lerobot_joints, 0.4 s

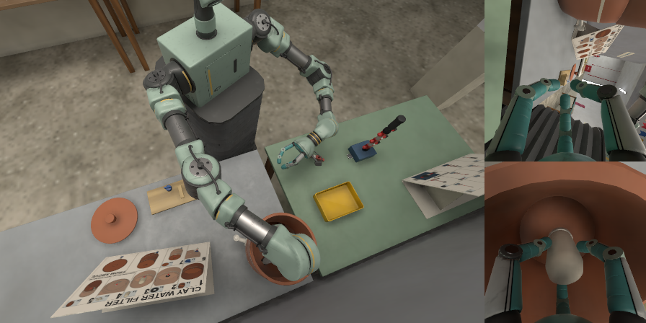R joints 102 23 -101 34 -114 121 65, 648 -282 270, -7 11 -99, 10 99 10, 49, tips 0 -32 146, 21 17 146, -36 12 147. L joints 49 36 -63 94 -75 61 -48, 460 -6 128, -13 -93 -34, 60 -35 72, 19, tips 0 18 146, 16 -9 147, -15 -9 146. Torso joints 327. Base. Camera 577 -395 1008, -26 29 -92, 70 72 3
{"right_j1.pos": 101.7, "right_j2.pos": 22.6, "right_j3.pos": -100.8, "right_j4.pos": 34.1, "right_j5.pos": -113.7, "right_j6.pos": 121.4, "right_j7.pos": 65.3, "right_grip.pos": 34, "right_thumb_x.pos": 0.0, "right_thumb_y.pos": -32.5, "right_thumb_z.pos": 146.3, "right_index_x.pos": 20.7, "right_index_y.pos": 17.0, "right_index_z.pos": 145.9, "right_middle_x.pos": -36.2, "right_middle_y.pos": 11.7, "right_middle_z.pos": 147.0, "left_j1.pos": 49.1, "left_j2.pos": 35.8, "left_j3.pos": -63.1, "left_j4.pos": 93.5, "left_j5.pos": -75.4, "left_j6.pos": 61.2, "left_j7.pos": -48.4, "left_grip.pos": 14, "left_thumb_x.pos": 0.0, "left_thumb_y.pos": 17.8, "left_thumb_z.pos": 146.5, "left_index_x.pos": 15.6, "left_index_y.pos": -9.0, "left_index_z.pos": 146.9, "left_middle_x.pos": -15.0, "left_middle_y.pos": -8.6, "left_middle_z.pos": 146.4, "t1.pos": 327.1, "forward.pos": 0.0, "left.pos": 0.0, "turn_left.pos": 0.0}

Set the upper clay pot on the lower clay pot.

{"right_j1.pos": 101.5, "right_j2.pos": 20.1, "right_j3.pos": -101.9, "right_j4.pos": 28.5, "right_j5.pos": -113.7, "right_j6.pos": 122.6, "right_j7.pos": 61.5, "right_grip.pos": 49, "right_thumb_x.pos": 0.0, "right_thumb_y.pos": -43.7, "right_thumb_z.pos": 146.2, "right_index_x.pos": 34.9, "right_index_y.pos": 22.5, "right_index_z.pos": 146.8, "right_middle_x.pos": -41.3, "right_middle_y.pos": 21.4, "right_middle_z.pos": 147.0, "left_j1.pos": 49.1, "left_j2.pos": 35.7, "left_j3.pos": -63.1, "left_j4.pos": 93.3, "left_j5.pos": -75.4, "left_j6.pos": 61.3, "left_j7.pos": -48.5, "left_grip.pos": 14, "left_thumb_x.pos": 0.0, "left_thumb_y.pos": 17.9, "left_thumb_z.pos": 146.5, "left_index_x.pos": 15.2, "left_index_y.pos": -9.3, "left_index_z.pos": 147.0, "left_middle_x.pos": -15.7, "left_middle_y.pos": -9.5, "left_middle_z.pos": 147.0, "t1.pos": 327.0, "forward.pos": 0.0, "left.pos": 0.0, "turn_left.pos": 0.0}
